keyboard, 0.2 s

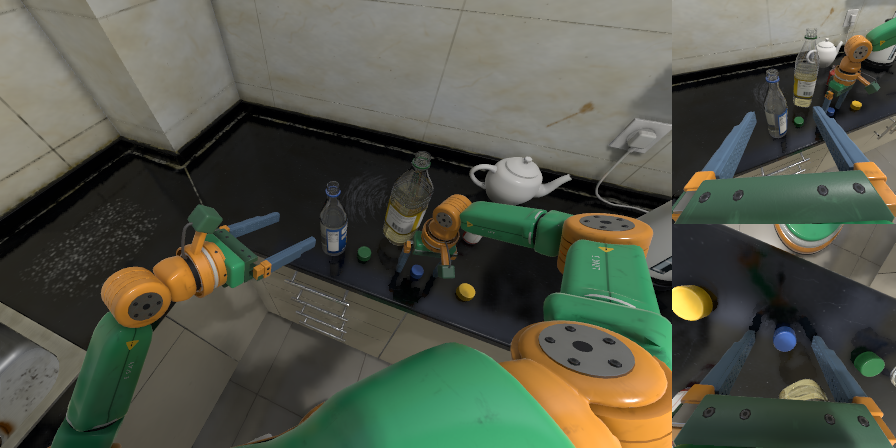R 206 598 309, -3 100 1, -99 -3 14, 80. L -80 372 268, 62 40 68, 76 -7 -65, 80. Camera 1414, 0 80 60, 100 0 0

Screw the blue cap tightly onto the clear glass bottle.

R> f1 x40 L> d18 f39 w28 k2 q5 j3
